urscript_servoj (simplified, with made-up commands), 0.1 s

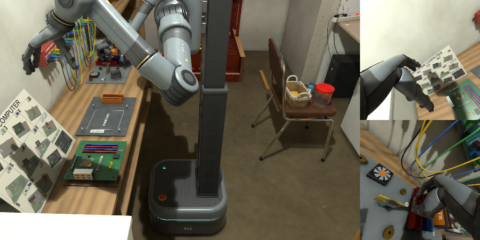R joints 26 82 -75 102 5 -45 95, 499 -459 71, -2 -26 -97, 95 -29 6, 13, tips 17 26 123, 25 67 125, 6 44 75, -13 40 66. L joints -14 66 49 132 79 -96 20, 408 449 473, 0 0 -100, -100 0 0, 96, tips 17 13 122, 29 -106 123, 6 -107 125, -18 -107 121. Torso joints 763. Base. Camera 34 1249 872, 1 -80 -60, -100 0 0
right: servoj([0.4480, 1.4297, -1.3153, 1.7760, 0.0851, -0.7936, 1.6594])
right: rq_move(222)
right: set_thumb([0.017, 0.026, 0.123])
right: set_index([0.025, 0.067, 0.125])
right: set_middle([0.006, 0.044, 0.075])
right: set_ring([-0.013, 0.040, 0.066])
left: servoj([-0.2436, 1.1555, 0.8592, 2.3012, 1.3811, -1.6794, 0.3499])
left: rq_move(0)
left: set_thumb([0.017, 0.013, 0.122])
left: set_index([0.029, -0.106, 0.123])
left: set_middle([0.006, -0.107, 0.125])
left: set_ring([-0.018, -0.107, 0.121])
set_torso([0.763])
set_base([0.000, 0.000, 0.0000])

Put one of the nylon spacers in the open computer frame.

right: servoj([0.4263, 1.4018, -1.3123, 1.7436, 0.0428, -0.7848, 1.6879])
right: rq_move(220)
right: set_thumb([0.017, 0.026, 0.124])
set_base([0.000, 0.000, -0.0004])
